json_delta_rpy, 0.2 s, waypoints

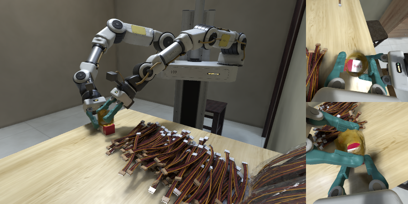R 555 -325 771, 52 61 -60, 76 -64 0, 31. L 577 -305 811, 54 -54 -65, -70 -71 0, 51. Camera 1041 -71 1023, -94 -16 -32, -17 98 2

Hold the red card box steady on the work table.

{"right": {"position": {"x": 0.1, "y": 0.2, "z": -1.1}, "rotation": {"roll": 0.0, "pitch": 0.1, "yaw": 0.0}, "grip": 0.40}, "left": {"position": {"x": -0.9, "y": -0.6, "z": -2.3}, "rotation": {"roll": 0.1, "pitch": 0.1, "yaw": -0.1}, "grip": 0.86}}
